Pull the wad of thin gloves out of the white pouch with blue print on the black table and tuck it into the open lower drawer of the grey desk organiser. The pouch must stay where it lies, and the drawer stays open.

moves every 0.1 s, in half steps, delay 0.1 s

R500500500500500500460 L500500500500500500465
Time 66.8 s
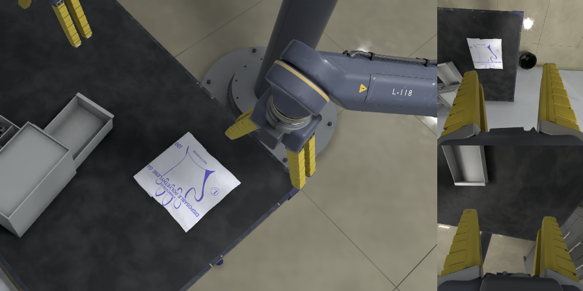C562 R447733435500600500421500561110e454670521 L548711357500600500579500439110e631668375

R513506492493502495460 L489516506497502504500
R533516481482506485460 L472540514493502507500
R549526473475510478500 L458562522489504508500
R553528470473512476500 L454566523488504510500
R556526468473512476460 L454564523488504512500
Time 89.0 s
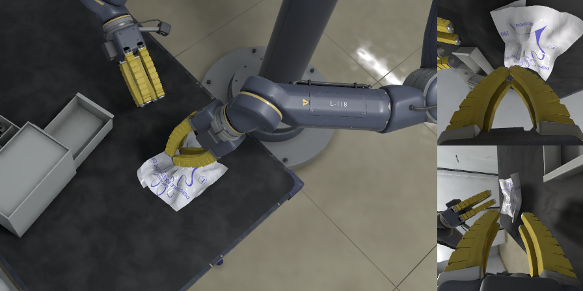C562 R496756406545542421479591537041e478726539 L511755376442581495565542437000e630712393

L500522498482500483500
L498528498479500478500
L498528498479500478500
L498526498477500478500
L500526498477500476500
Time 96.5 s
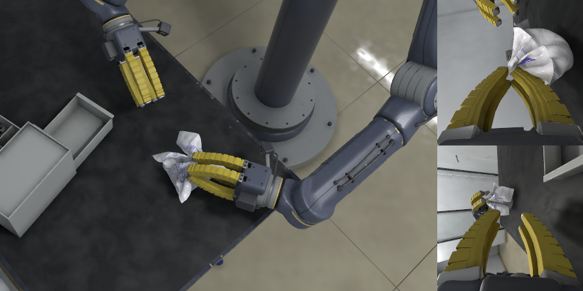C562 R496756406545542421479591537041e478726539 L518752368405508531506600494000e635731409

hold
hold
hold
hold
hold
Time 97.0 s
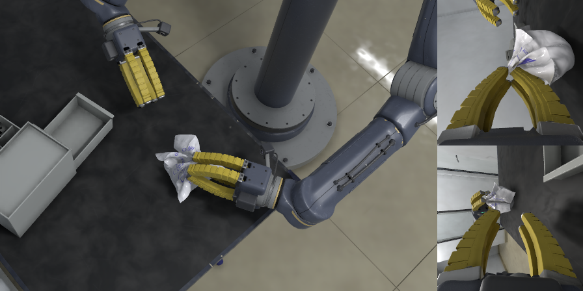C562 R496756406545542421479591537041e478726539 L518752368405508531506600494000e635731409

hold
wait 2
L493496509
L483492516
L478488521
L479488519
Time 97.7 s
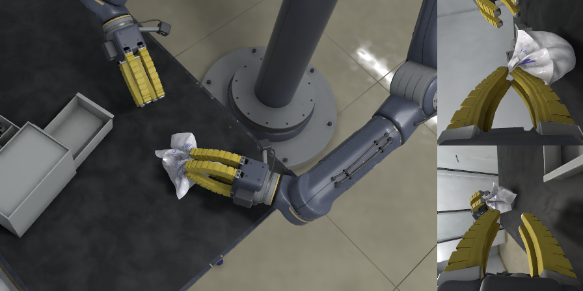C562 R496756406545542421479591537041e478726539 L516750370405508531506600494000e634731410

L478490521
L481492517
L500504500502502500500
L521516481
L531524470
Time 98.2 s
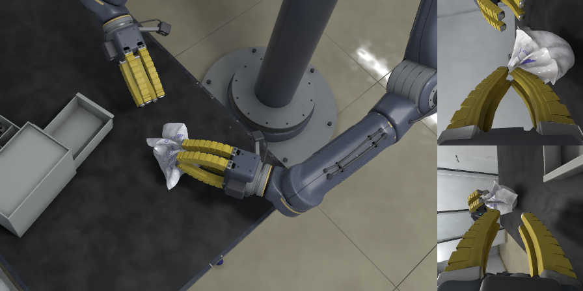C562 R496756406545542421479591537041e478726539 L515751371405507532506600494000e633732410

L531526470
L529524472497504495500
L528522474493506491500
L528520476492508489500
L528524478494510489500
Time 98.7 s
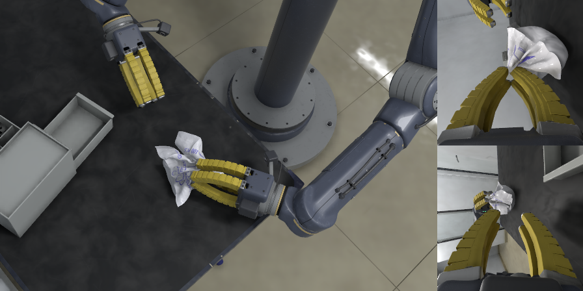C562 R496756407545542421479591537041e478726539 L522756365407513535510599490000e633728407

L526522476493510491500
L526522476491510491500
L528522476492510489500
L526520476494510489500
L517514484
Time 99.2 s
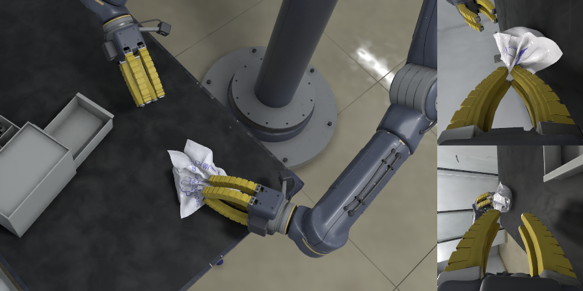C562 R496756406545542421479591537041e478726539 L530762358412524542518597483000e629721401

L505504495498502498500
hold
hold
hold
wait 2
L486492512
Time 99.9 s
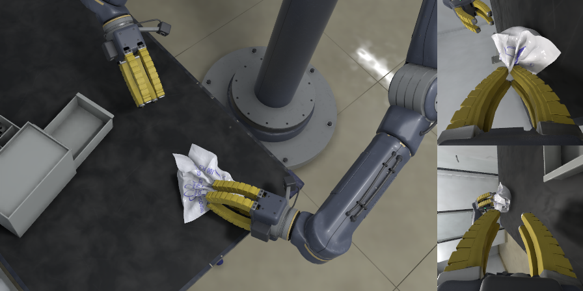C562 R496756406545542421479591537041e478726539 L530762358413524542518597482000e628721400

L472484526e512506504
L462480535
L464480533
L464480533
L464480533498500498500
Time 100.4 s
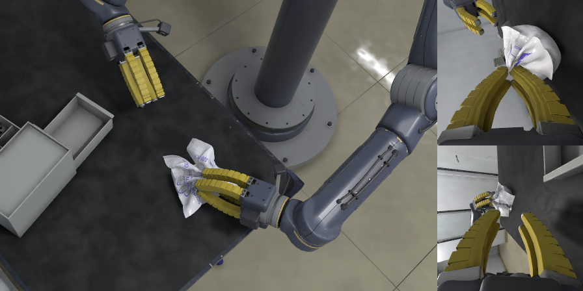C562 R496756406545542421479591537041e478726539 L522758365413524542518597482000e630723402

L469490528489498490500
L476498523480496485500
L481504517477494480500
L481506517475494478500
L481504517475494478500
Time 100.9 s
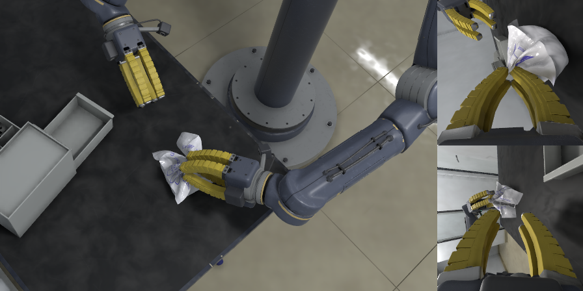C562 R496756406545542421479591537041e478726539 L515757371415540535530591470000e635722401

L483504516475494480500
L493506507475496478500
L502510498475500476500
L507514491475500476500
L507514491475500476500
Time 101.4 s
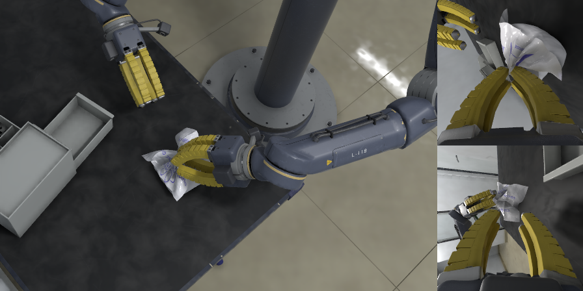C562 R496756406545542421479591537041e478726539 L513759373425562521548574453000e636716396

L509514491476500474500
L509512491476500474500
L509514491476500474500
L509514491476500474500
L509512491476500474500
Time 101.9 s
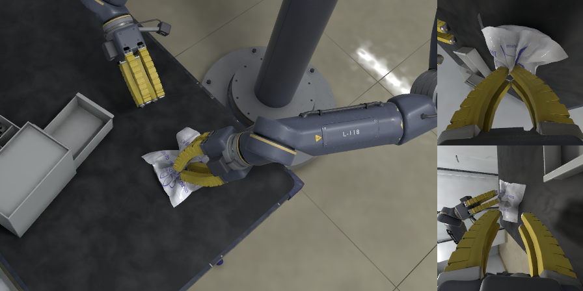C562 R496756406545542421479591537041e478726539 L516763371442582504563547439000e633710392

L509512491476500474500
L509512491475500476500
L509512491475500476500
L509512493476500474500
L507512493478500474500
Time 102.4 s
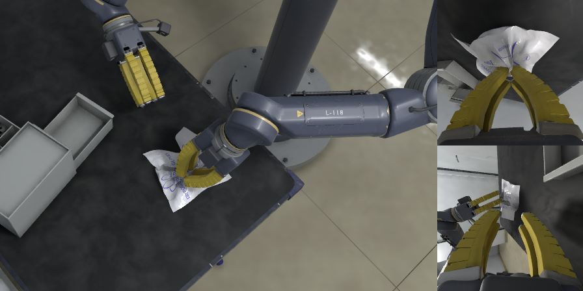C562 R496756406545542421479591537041e478726539 L518766369459590487570522432000e626707390

L505508495484500483500
hold
hold
hold
hold
hold
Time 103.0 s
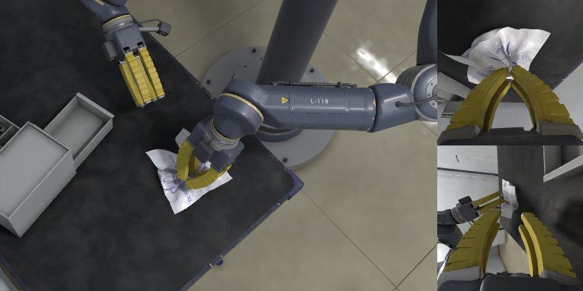C562 R496756406545542421479591537041e478726539 L519767368468592479571509430000e623706391

hold
hold
L500500500500500500540
L500500500500500500540
L500500500500500500540
L500500500500500500540
L500500500500500500540
L500500500500500500535
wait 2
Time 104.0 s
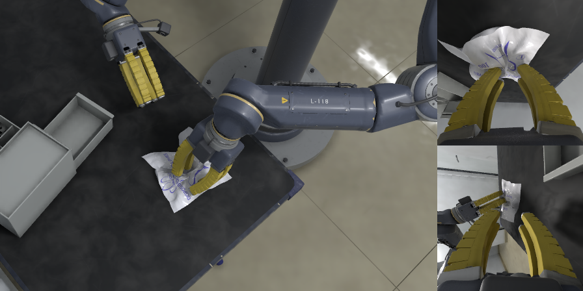C562 R496756406545542421479591537041e478726539 L519767368468592479571509430043e623706391

L500496498
L503482496
L505468497
L505462497
L509468493
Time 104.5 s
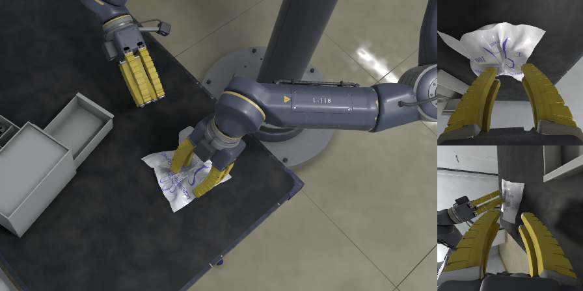C562 R496756406545542421479591537041e478726539 L520762367468592479571509430046e624704389

L523480481499500494500
L537492469496500489500
L540494464494500487500
L538496467496500489500
L524496479
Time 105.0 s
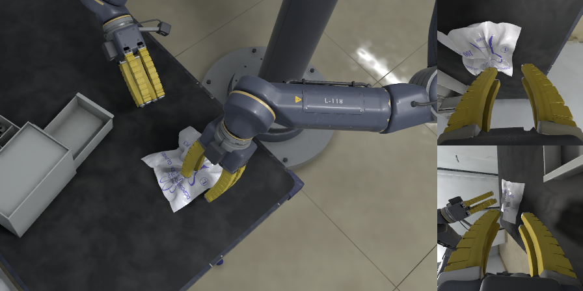C562 R496756406545542421479591537041e478726539 L527759361474594476572502430046e628700386

hold
hold
hold
hold
L498502502502486498519e488494498
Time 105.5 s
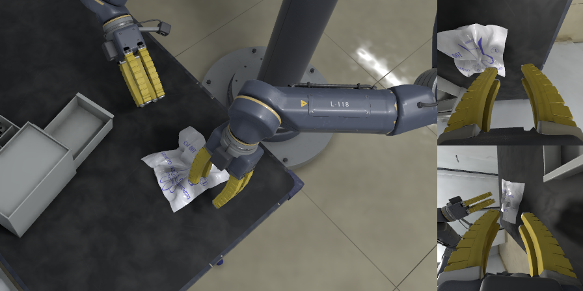C562 R496756406545542421479591537041e478726539 L529758359476594476572500430046e628699386

L498504502504470499500
L495504503506462499500
L498502502506460499500
L498500502506460499500
L497502504506460499500
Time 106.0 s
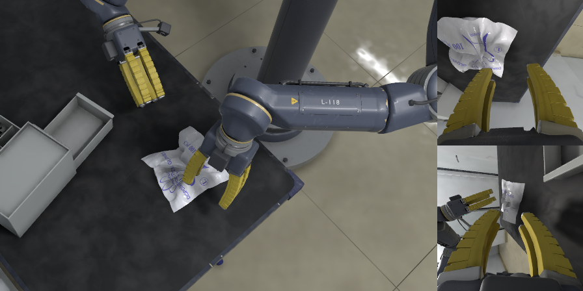C562 R496756406545542421479591537041e478726539 L528759360483595474588502452066e623699387

L497504504506462499500
L497504504506462499500
L498504502506462499500
L498502502506460499500
L495502503506462499500
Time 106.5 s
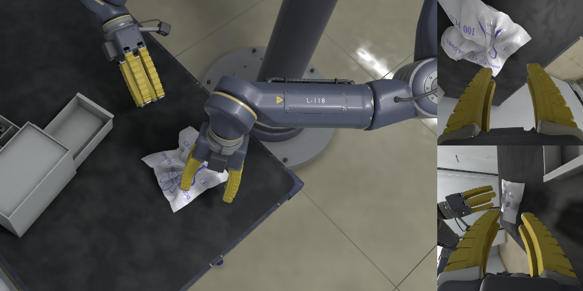C562 R496756406545542421479591537041e478726539 L528760361494597476599504489066e616699388

L495502503506462501500
L497504504506462501500
L497502504506462499500
L497502504506460499500
L498502502506460499500
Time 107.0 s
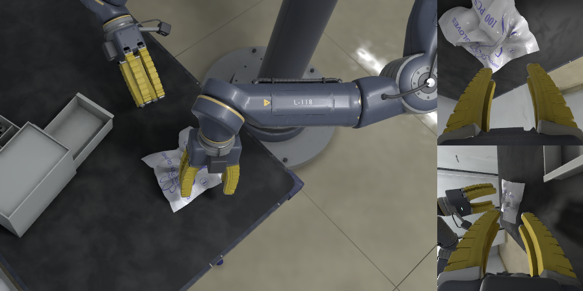C562 R496756406545542421479591537041e478726539 L527760362501598480598503520066e610698390

L497504504506462499500
L497504504506462499500
L497504504506462499500
L495502503506464499500
L496500501504478501500
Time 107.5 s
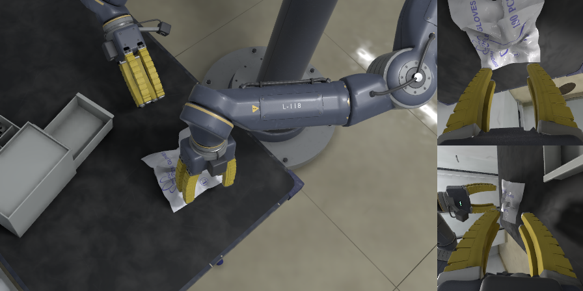C562 R496756406545542421479591537041e478726539 L526761362507599487585500552066e604697391

L500500500
L502500500500498500500
hold
L500500500
L500504500
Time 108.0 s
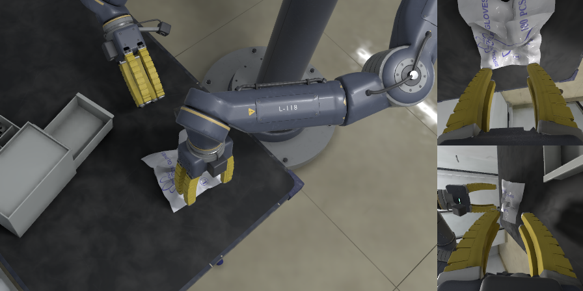C562 R496756407545542421479591537041e478726539 L526761363508599489581500559066e604697391

L502520500
L502538500
L502548500
L502546500
L502536500
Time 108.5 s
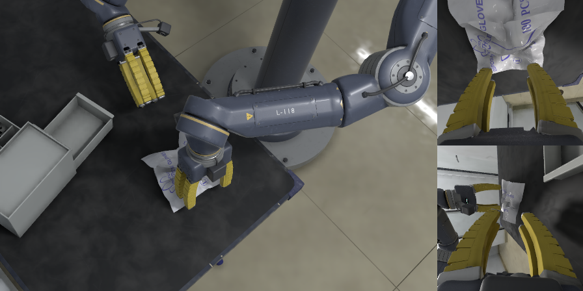C562 R496756407545542421479591537041e478726539 L526770363508599489581500558066e603701394

L502526498
L500518500
L500518500
hold
hold
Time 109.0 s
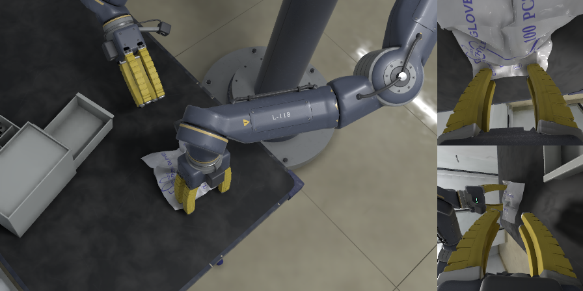C562 R496756407545542421479591537041e478726539 L526775362508599489581500558066e603703395

L500504500500500500490
L500504500500500500490
L500502500500500500490
hold
L502504502500500500490
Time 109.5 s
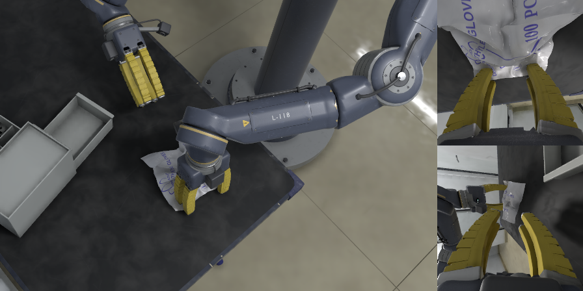C562 R496756407545542421479591537041e478726539 L526775362508599489581500558057e603703395

L502504502500500500490
L500504500500500500490
L500504500498500500490
hold
L502504500500500500490
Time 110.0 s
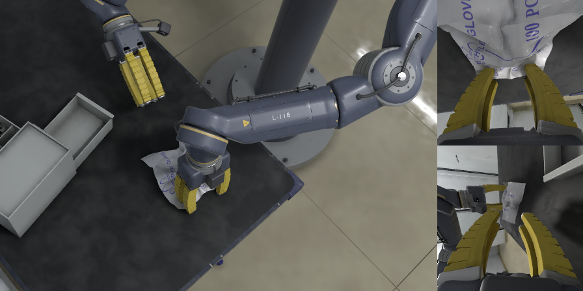C562 R496756407545542421479591537041e478726539 L526775363508599489581500558048e603703395

L500504500500500500490
L500502500500500500490
L500502500500500500490
L500502500500500500490
L500502500500500500490
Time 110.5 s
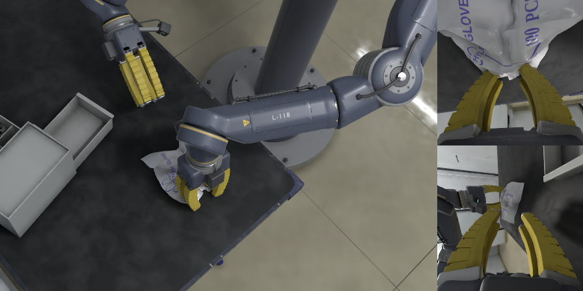C562 R496756406545542421479591537041e478726539 L526775362508599489581500558029e603703395

L500502500500500500490
L500502500500500500490
L500502500498500500490
L500500500498500498493
L502500500500500498495
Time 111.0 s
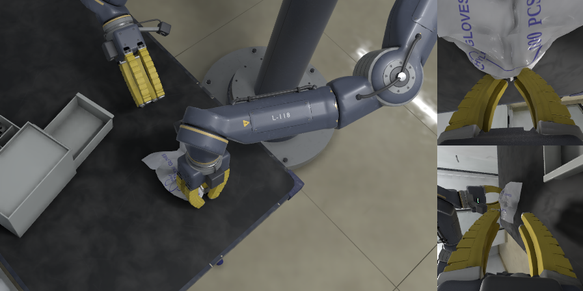C562 R496756406545542421479591537041e478726539 L526775363508599488581500558007e603703395

L500500500
hold
hold
hold
hold
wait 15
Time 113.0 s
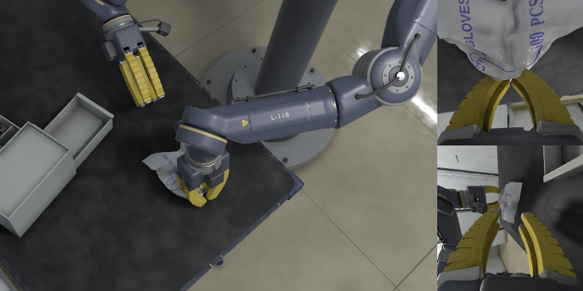C562 R496756406545542421479591537041e478726539 L526775363508599489581500558003e602703395

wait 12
L500494500
L500486500
L500480500
L500480500
L495474505502498502500
L493464509505498505500
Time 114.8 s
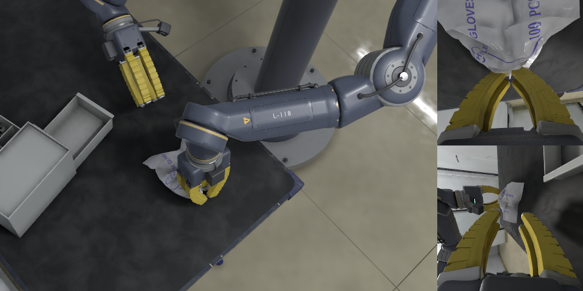C562 R496756406545542421479591537041e478726539 L526771363508599489581500559003e603701394

L490460513507496505500
L490460513507496505500
L489462517505496505495
L492460515505496505500
L492460515508496503500
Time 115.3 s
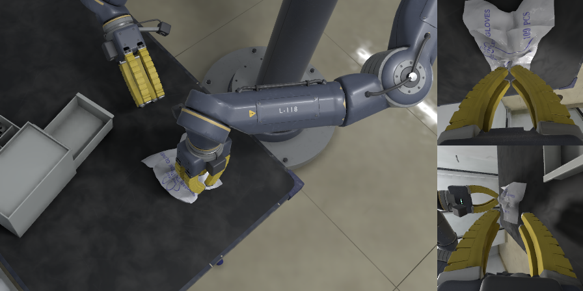C562 R496756406545542421479591537041e478726539 L524761366504600494579501561003e605698391

L490460513508496503500
L490460515507496505500
L490464513505496505500
L495478507504498503500
hold
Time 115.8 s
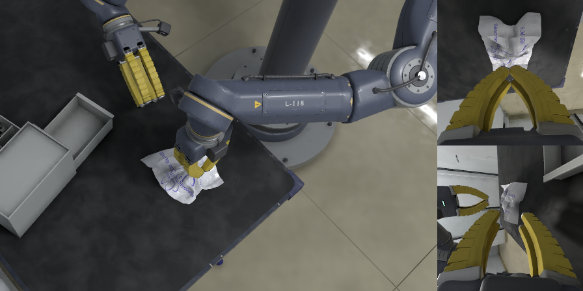C562 R496756406545542421479591537041e478726539 L521752370500600499577501564000e605694389

L500500502
hold
L500500500500500500540
L507506491495500495540
L513514482487502490540
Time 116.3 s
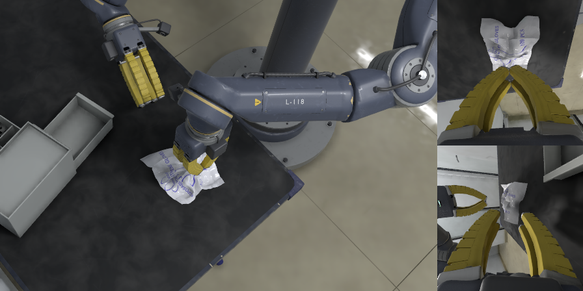C562 R496756406545542421479591537041e478726539 L522752369501600498577500564000e605694389

L516520478484502487540
L518522478482502487540
L520522477482502485540
L518522477482504485532
L518520477484502485500
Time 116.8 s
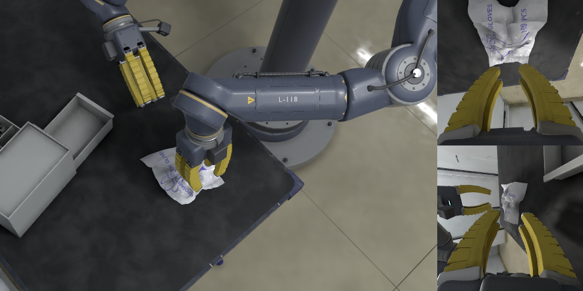C562 R496756406545542421479591537041e478726539 L526756364512598485578500562048e603694390

L518520478484502487500
L512512486487502492500
L505506495
hold
hold
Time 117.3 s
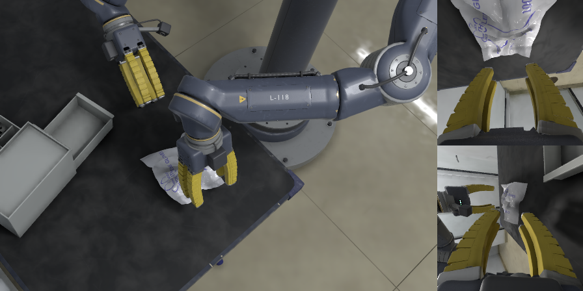C562 R496756406545542421479591537041e478726539 L529760360519595475579500561060e602695391

L495516505497502495485
L490532511491504493500
L485542516487504490500
L488538512487504492500
L493534509493504495500
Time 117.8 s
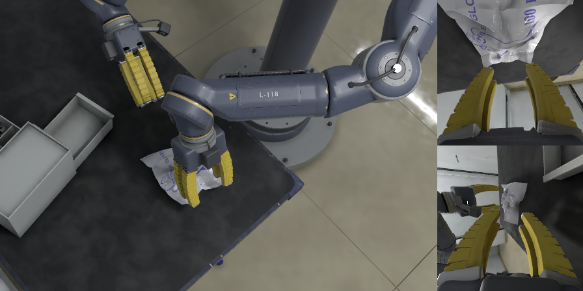C562 R496756406545542421479591537041e478726539 L526767363523592468581500559048e596698396

L497530504
L500526500
L500524500
L500516500
L500506500
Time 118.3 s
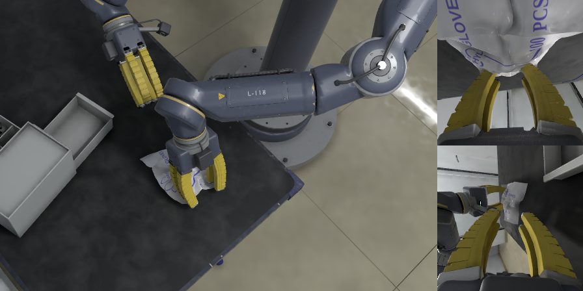C562 R496756406545542421479591537041e478726539 L526773363524591467581500558046e595701398

hold
L500500500500500500490
L500500500500500500490
L500500500500500500490
L500500500500500500490
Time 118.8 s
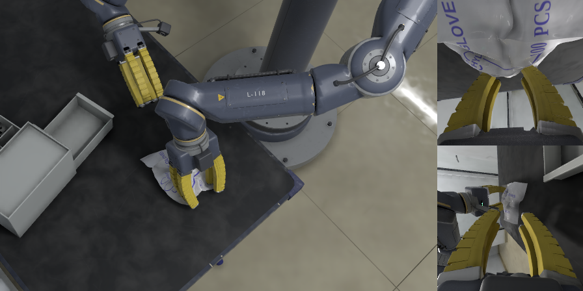C562 R496756406545542421479591537041e478726539 L526773363524591467582500558038e595701398

L500500500500500500490
L500500500500500500490
L500500500500500500490
hold
L500500500500500500490
L500500500500500500490
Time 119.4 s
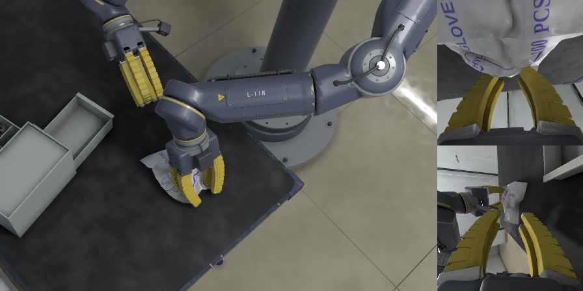C562 R496756406545542421479591537041e478726539 L526773363524591467582500558023e595701398

L500500500500500500490
L500500500500500500490
L500500500500500500492
L500500500500500500494
hold
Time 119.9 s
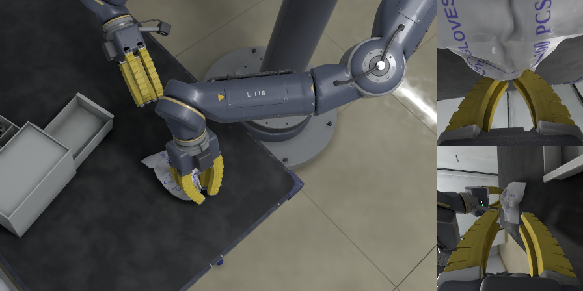C562 R496756406545542421479591537041e478726539 L526773363524591467582500558004e595701398

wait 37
L500500500500500500511
hold
hold
hold
hold
hold
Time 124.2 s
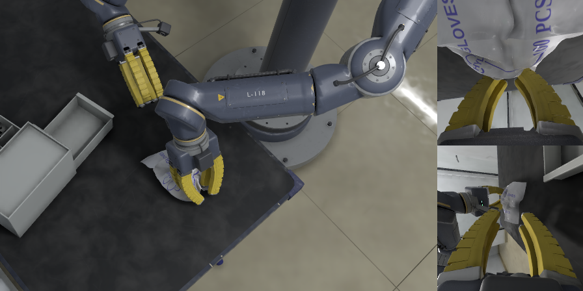C562 R496756406545542421479591537041e478726539 L526773363524591467582500558017e595701398

L500500500500500500492
L500500500500500500491
L500500500500500500491
L500500500500500500492
hold
hold
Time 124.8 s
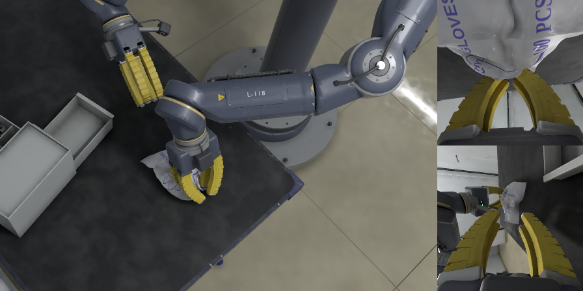C562 R496756406545542421479591537041e478726539 L526773363524591467582500558007e595701398

hold
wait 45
L500500500500500500508
hold
hold
hold
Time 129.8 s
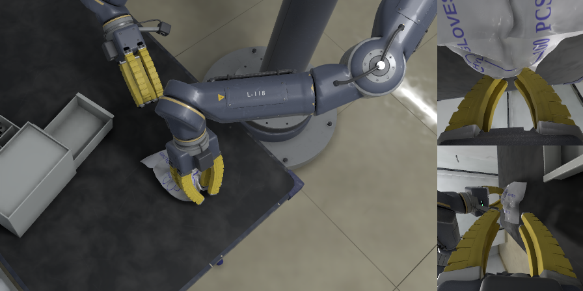C562 R496756406545542421479591537041e478726539 L526773363524591467582500558016e595701398

L500500500500500500483
hold
hold
hold
hold
hold
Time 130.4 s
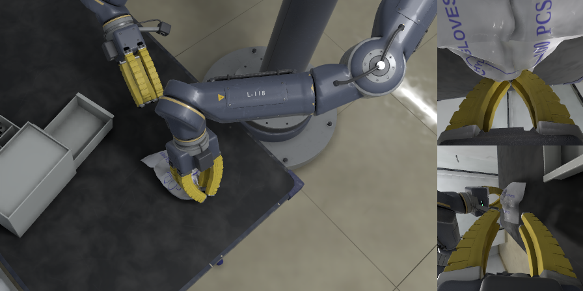C562 R496756406545542421479591537041e478726539 L526773363524591467582500558000e595701398

hold
hold
L500494500
L498486500
L498480500
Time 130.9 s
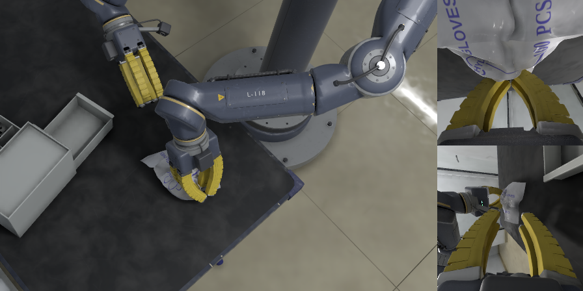C562 R496756406545542421479591537041e478726539 L526772363524591467582500558000e595701398

L500480502502500502500
L497472506509498507500
L494460509518496513500
L490454511522494516500
L490454515523494518500
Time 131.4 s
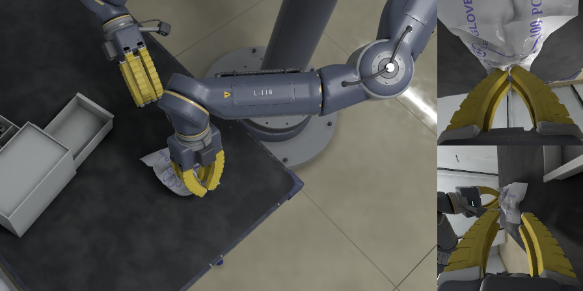C562 R496756406545542421479591537041e478726539 L525764365517596477580500560000e599698394

L490456515523494518500
L492456515523496518500
L492456515523496518500
L492458513524496516500
L493472507517496511500
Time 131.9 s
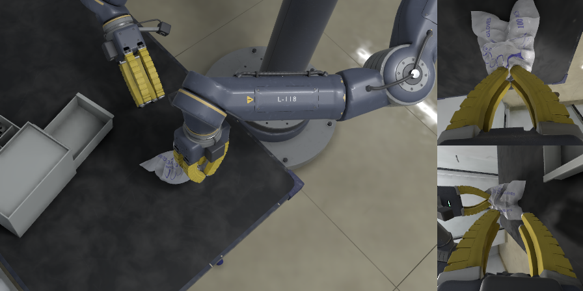C562 R496756406545542421479591537041e478726539 L523753368503600495578500563000e605694389

hold
L500500502
hold
hold
hold
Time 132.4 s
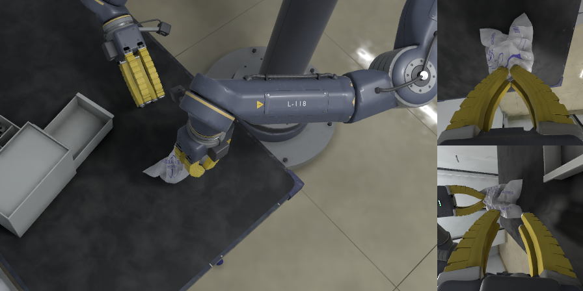C562 R496756406545542421479591537041e478726539 L522751369500600500577500564000e606694389

hold
hold
L493474509500498500500
L483448518500496500500
L478432521500496500500
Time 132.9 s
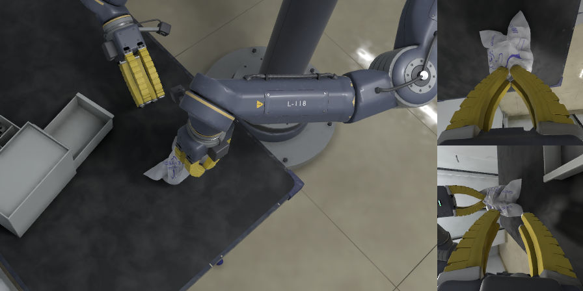C562 R496756406545542421479591537041e478726539 L521748370500600500576500564000e605691388

L480436521500496500500
L483436520500494500500
L483438520
L488460512
hold
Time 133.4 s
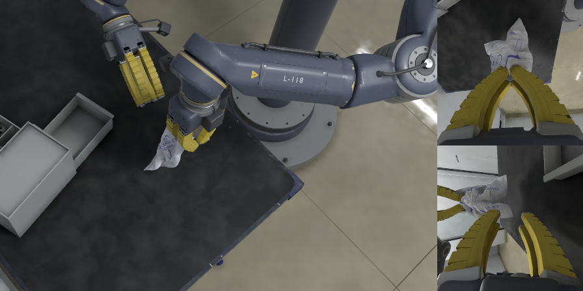C562 R496756407545542421479591537041e478726539 L516731375500600500574500567000e601682386

hold
hold
hold
L500500500500498500500
hold
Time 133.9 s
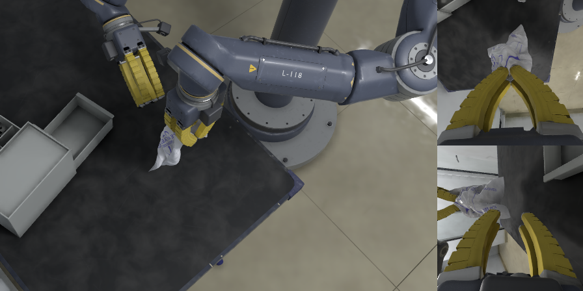C562 R496756406545542421479591537041e478726539 L516731375500600500574500567000e601682386

hold
hold
hold
hold
hold
